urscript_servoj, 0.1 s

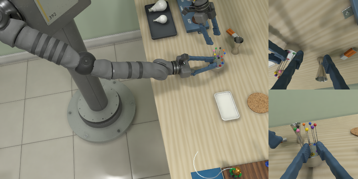R joints 57 -17 -90 32 -110 -13 0, 675 323 54, 59 79 -16, 80 -60 0, 16. L joints 94 65 -111 99 87 -63 64, 606 422 90, 42 3 -91, -9 100 -1, 52. Camera 1006 -392 1129, -41 31 -86, 74 66 -12
servoj([0.9879, -0.2986, -1.5659, 0.5533, -1.9216, -0.2354, 0.0076]) # right
rq_move(222) # right
servoj([1.6345, 1.1414, -1.9308, 1.7244, 1.5243, -1.1049, 1.1237]) # left
rq_move(148) # left

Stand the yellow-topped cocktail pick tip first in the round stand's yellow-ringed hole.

servoj([0.8840, -0.2212, -1.3211, 0.7307, -1.9034, -0.0940, -0.3489]) # right
rq_move(238) # right
servoj([1.6742, 1.2021, -1.9241, 1.8238, 1.5371, -1.1703, 1.1674]) # left
rq_move(137) # left
